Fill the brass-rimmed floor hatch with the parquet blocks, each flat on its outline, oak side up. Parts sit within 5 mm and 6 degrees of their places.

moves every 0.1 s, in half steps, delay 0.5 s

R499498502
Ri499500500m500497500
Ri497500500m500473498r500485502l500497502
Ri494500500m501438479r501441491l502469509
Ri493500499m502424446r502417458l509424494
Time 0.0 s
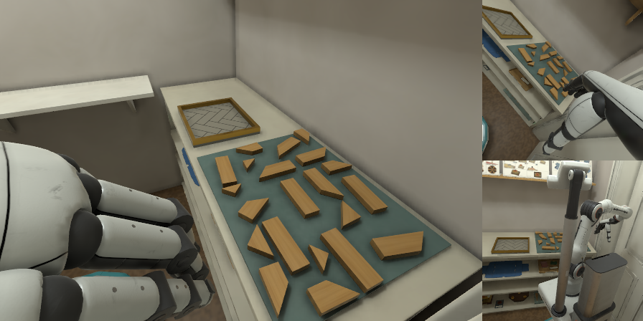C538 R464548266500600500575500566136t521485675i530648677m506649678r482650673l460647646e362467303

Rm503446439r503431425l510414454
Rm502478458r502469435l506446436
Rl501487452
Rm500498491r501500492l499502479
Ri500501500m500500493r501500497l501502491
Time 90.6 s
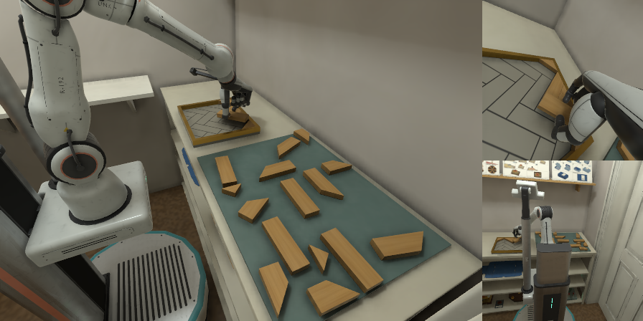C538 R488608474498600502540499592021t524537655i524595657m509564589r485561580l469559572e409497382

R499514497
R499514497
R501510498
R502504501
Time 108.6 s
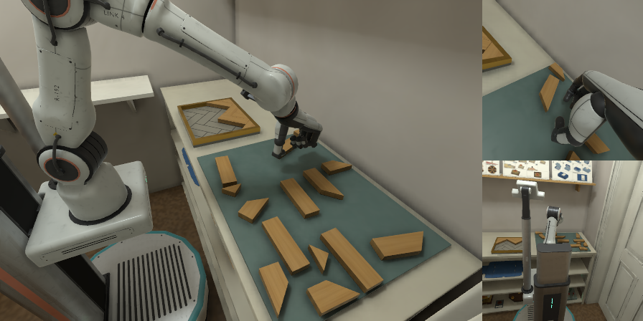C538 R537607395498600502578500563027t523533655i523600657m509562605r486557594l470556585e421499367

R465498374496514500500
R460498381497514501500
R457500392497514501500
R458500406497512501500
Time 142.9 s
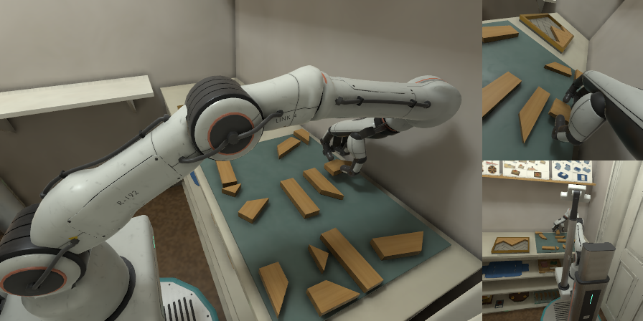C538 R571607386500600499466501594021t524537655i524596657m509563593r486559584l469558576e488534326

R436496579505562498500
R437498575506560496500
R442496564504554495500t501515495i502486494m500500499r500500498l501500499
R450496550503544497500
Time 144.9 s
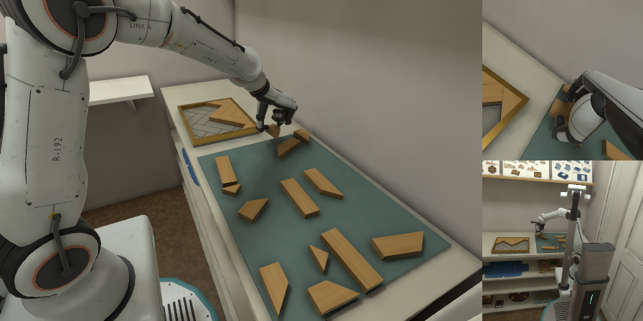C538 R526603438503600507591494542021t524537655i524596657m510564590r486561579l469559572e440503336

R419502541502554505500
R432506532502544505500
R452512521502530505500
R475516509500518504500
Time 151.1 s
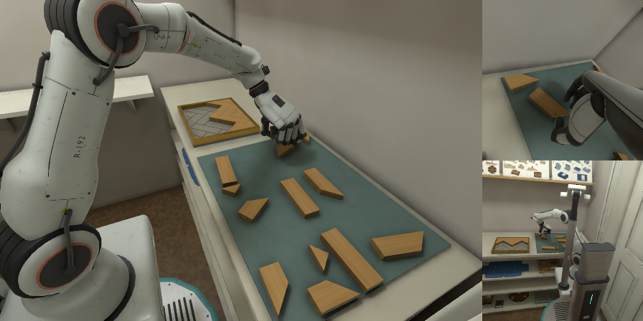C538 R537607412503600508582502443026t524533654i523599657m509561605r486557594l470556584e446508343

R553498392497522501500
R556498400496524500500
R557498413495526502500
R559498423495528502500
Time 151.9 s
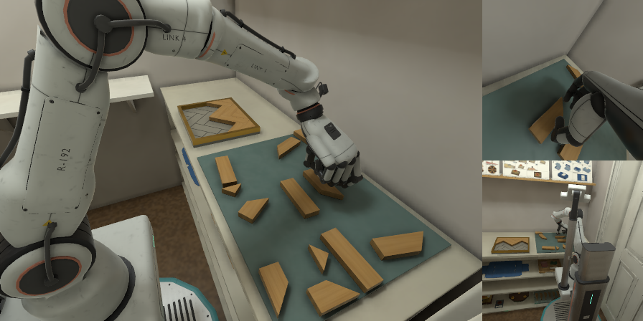C538 R562607365502600505563503422026t524533654i523599657m509561605r486557594l470556584e455507329

R550500424497528501500
R547498420497528501500
R543498420497526501500
R535498428497522501500
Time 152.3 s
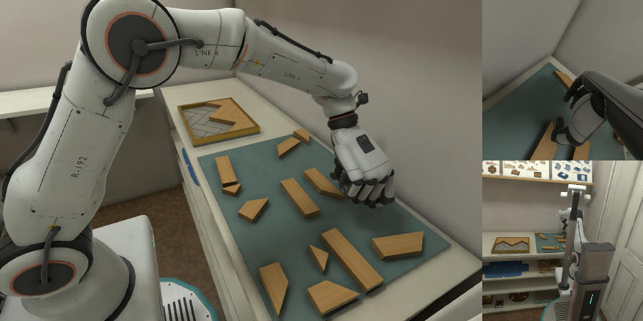C538 R574607349501600503545502410026t524533654i523599657m509561605r486557594l470556584e465512329

R528502440496518498500
R519508456496514498500
R510512476498508499500
R502512490
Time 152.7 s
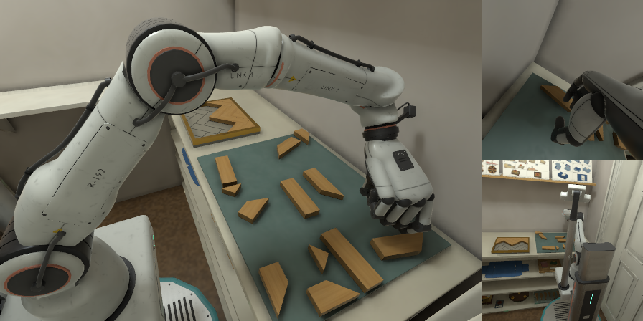C538 R584607332500600502525502403026t524533654i523599657m509561605r486557594l470556584e476520326

R499508497
R498506499
hold
hold
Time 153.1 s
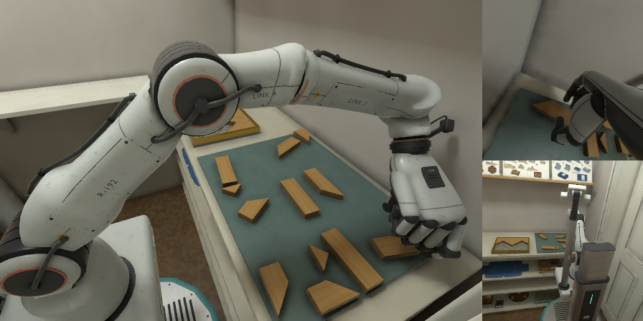C538 R589609322500600500514500401026t524533654i523599657m509561605r486557594l470556584e482525324

hold
hold
hold
hold
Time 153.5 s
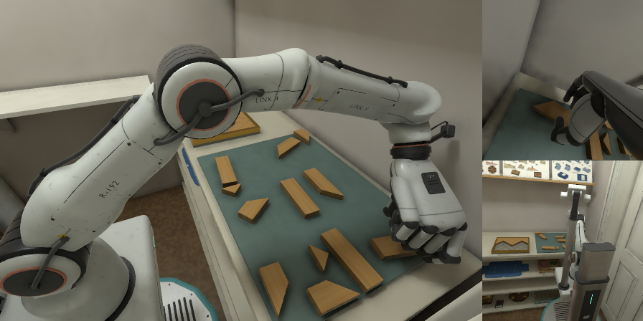C538 R589610322500600500514500401026t524533654i523599657m509561605r486557594l470556584e482525324

R497500501
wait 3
R498502499
R499508497
R499514497
R499516497502500501500
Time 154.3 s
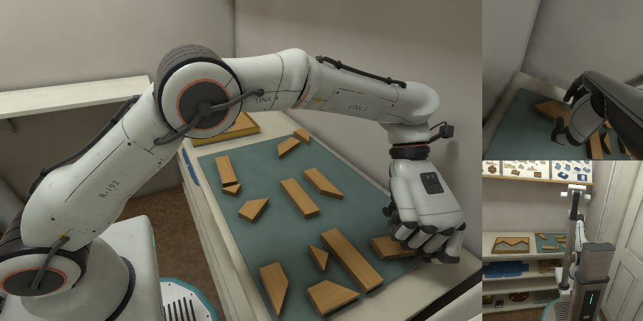C538 R589610322500600500514500401026t524533654i523599657m509561605r486557594l470556584e482525324

R500514500
R500508500
R498504499
hold
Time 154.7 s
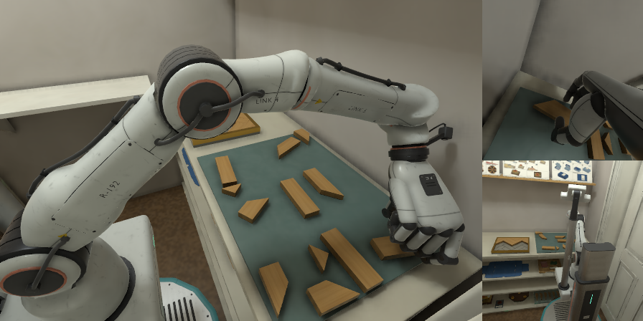C538 R589613322500600500514500401026t524533654i523599657m509561605r486557594l470556584e482526324

hold
hold
Rt501507500i501494500
hold
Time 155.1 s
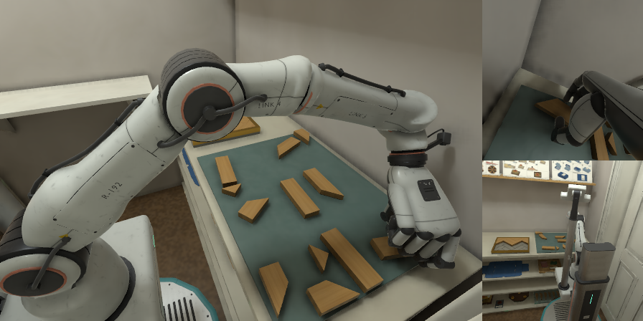C538 R589615322499600501514501401026t524533654i523599657m509561605r486557594l470556584e483526324

Ri501494500
Rt499501499i500497498
Rt500506497i501492496m500500497r500501497l501500498
Rt501511496i502488495m500500495r500500496l501501496
R498496499t501514496i502487495r500500496
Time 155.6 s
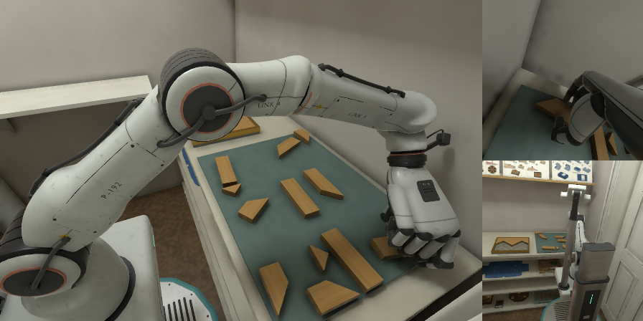C538 R589615322500600501514501401020t524537655i524596657m509561605r486557594l470556584e483526324

R498490499t501515495i502486495m500500495r500500496l501501496
R498482499m500500496r500500496l501501497
R498472499m500500496r500500496l500501497
R498470499m500500496r499501496l500500497
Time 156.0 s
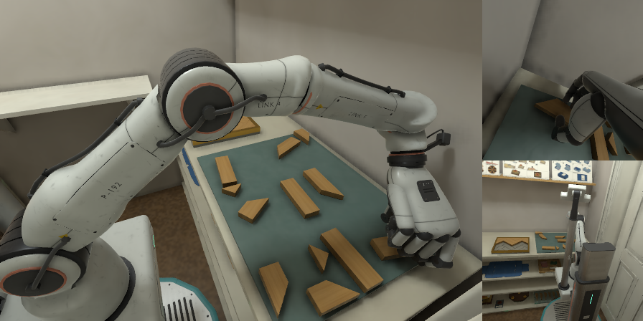C538 R589615322500600501514501401021t524536655i524595656m509562602r486557591l470556582e483526324

R498474499m501500496r499501496l500500497
R498480499m501500496r500501496l500501497
R500486500m500501496r500501497l500501497
R500492500
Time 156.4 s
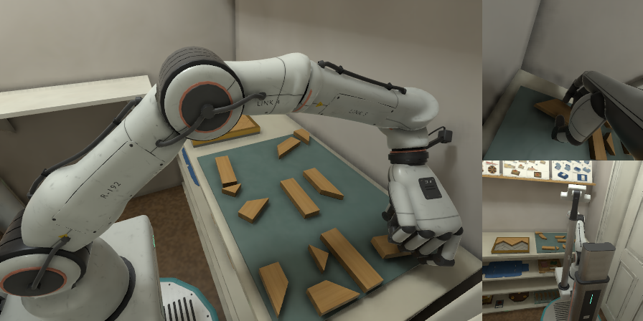C538 R589612322500600501514501401021t524536655i524595657m509562597r486557586l470558578e482526324

R498496499m500502498r499502498l500501498
hold
hold
Rr500502499
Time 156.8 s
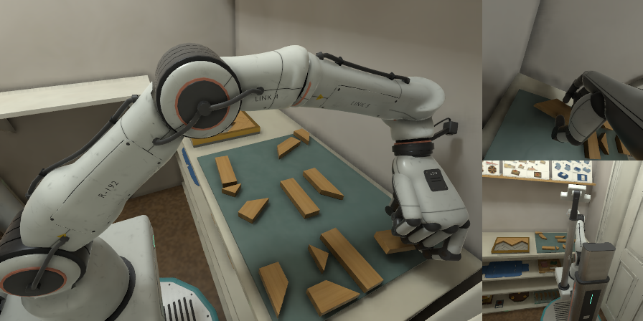C538 R589608322500600501514501401021t524536655i524595657m509562591r486558582l469558574e482525324

R495494507501496498500
R489486519501488498500
R483478539500478500500
R476478557500470500500
R466482575500460500500
R457490584498452499500
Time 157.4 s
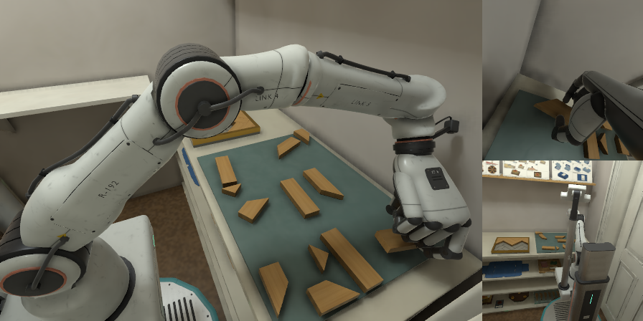C538 R589607322500600501515501401022t524536655i524595657m509564589r486561580l469560572e481524324

R454496587501450498500
R452498586501450498500
R449496585502448501500
R447496584502448501500
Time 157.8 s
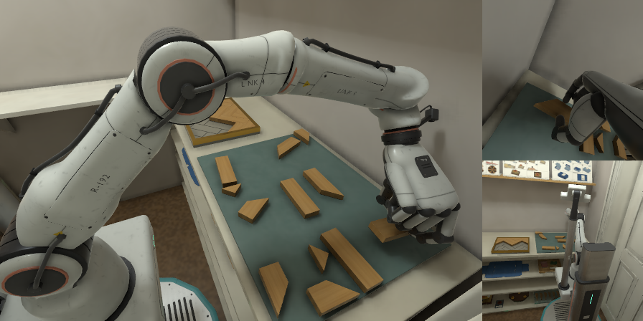C538 R585604332500600501533501406022t524536655i524595657m509564589r486561579l469560572e473517326

R445496577503450499500
R441498577503448499500
R440498574503448499500
R438498574502448501500
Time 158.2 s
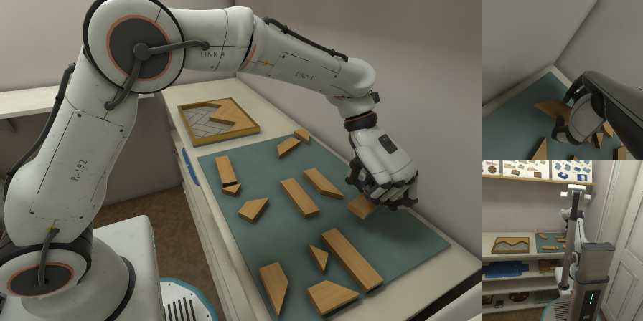C538 R576603352500600500566500425022t524536655i524595657m509564589r486561579l469560572e460508327

R435498570504448502500
R434496567504448502500
R434496567502450501500
R437496575502452501500
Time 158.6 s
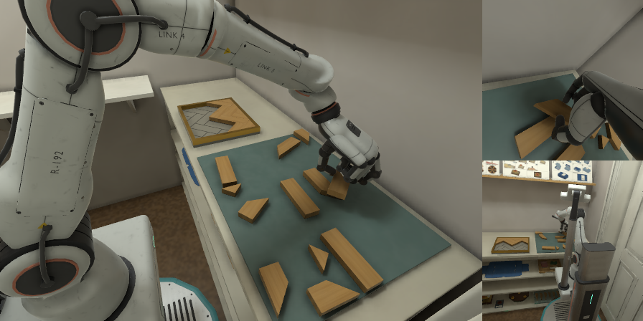C538 R564603369500600499590499456022t524536655i524595657m509564589r486561579l469560572e449502325

R442498588504454502500
R451498599504458502500
R458496608504464502500
R465496611504472502500
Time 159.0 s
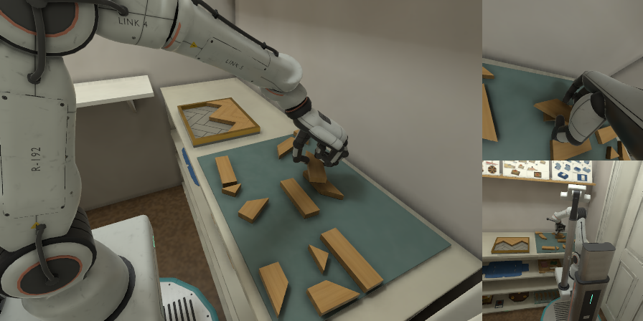C538 R550603385500600499600500494022t524536655i524595657m509564589r486561579l469560572e440499322

R464498615502474501500
R460498613502476501500
R453496615504476502500
R447496614504474502500
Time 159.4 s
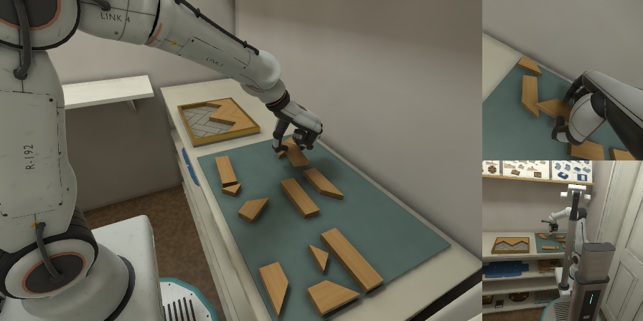C538 R537603408500600499596500529022t524536655i524595657m509564589r486561579l469560572e439499325

R442496610504474500500
R437496610504476500500
R431496610504476502500
R424498611504476502500
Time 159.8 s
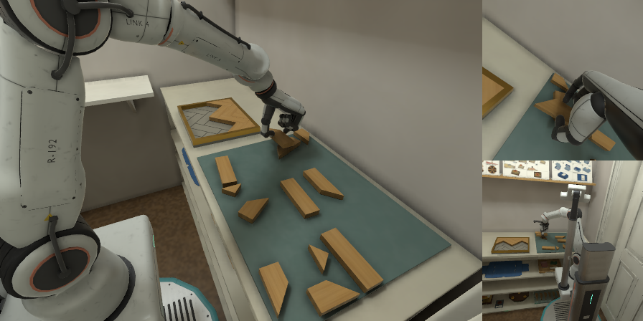C538 R528603434500600499588501547022t524536655i524595657m509564589r486561579l469560572e442504336

R420498605504476502500
R414496605502474501500
R406496601503474499500
R401498599504476500500
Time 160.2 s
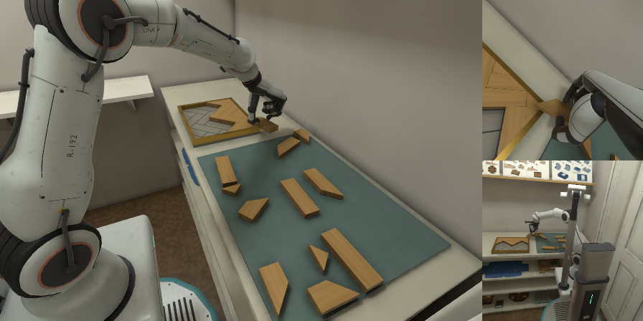C538 R516603455500600499579501561022t524536655i524595657m509564589r486561579l469560572e442509347

R398498596504476502500
R392496595504476502500
R391496586504476502500
R395496577504478502500
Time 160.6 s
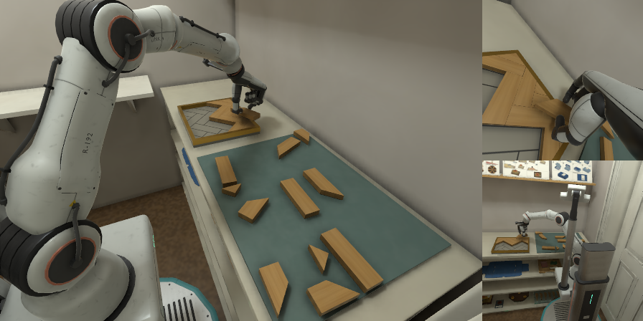C538 R495603481500600498564501577022t524536655i524595657m509564589r486561579l469560572e439517359

R416500558504482502500
R440506538504488502500
R465510522504494502500
R485512509
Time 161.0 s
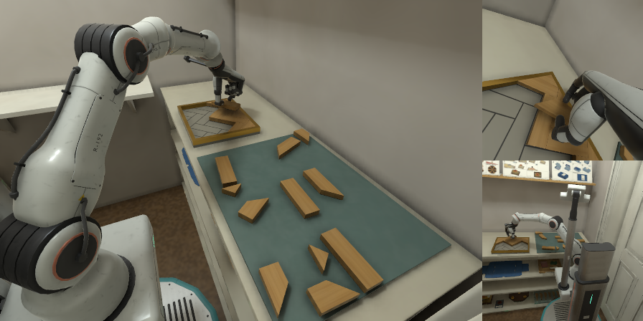C538 R475603500500600499551501586022t524536655i524595657m509564589r486561579l469560572e434527371

R498510499501500503500
R502506496t502515494
R501502498
R499500497
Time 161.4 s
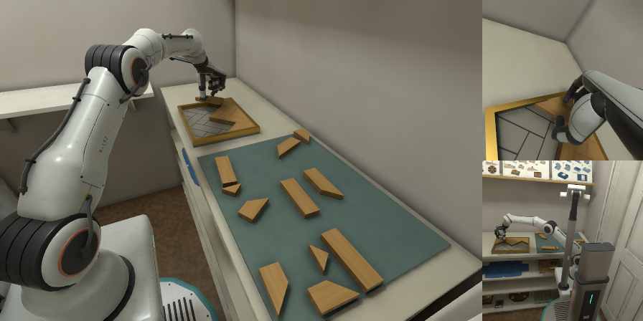C538 R459604511500600499540500591022t524536655i524595657m509564589r486561579l469560572e430535377

hold
hold
hold
hold
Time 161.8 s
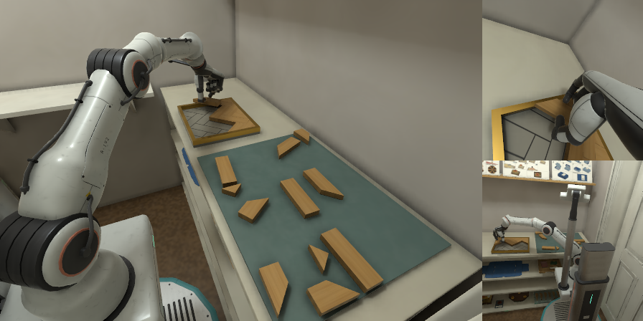C538 R458607512499600500540500592022t524536655i524595657m509564589r486561579l469560572e431536377

hold
R502496496
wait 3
R500498496501498498500
R498502495501494498500
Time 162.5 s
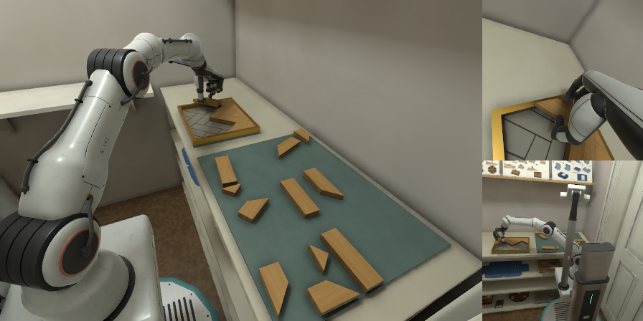C538 R458607512499600500540500592022t525537655i524595657m509564589r486561579l469560572e431535377

R497504497
R499506497
R499510497
R499514497
R499516497
